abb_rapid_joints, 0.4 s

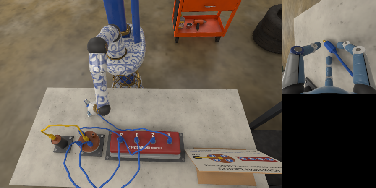R joints 1 56 1 92 -40 67 -28, 459 -153 30, -41 -58 -71, 40 58 -71, 49, tips 0 -33 146, 28 16 146, -28 16 146. Torso joints 548. Base. Camera 960 234 1014, -52 -4 -85, -2 100 -3
MoveAbsJ [1.3,56.5,0.7,91.8,-40.0,67.3,-28.0], vmax, fine, tool0;
g_MoveTo 48.8;
Set_thumb [0.0,-32.5,146.3];
Set_index [27.8,16.4,146.3];
Set_middle [-28.0,16.3,146.3];
Set_torso [548.2];
Set_base [0.0,0.0,0.0];

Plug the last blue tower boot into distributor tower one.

MoveAbsJ [1.9,57.6,0.1,92.6,-40.7,65.2,-27.4], vmax, fine, tool0;
g_MoveTo 35.9;
Set_thumb [0.0,-26.0,146.7];
Set_index [22.6,13.3,146.3];
Set_middle [-22.8,13.7,146.3];
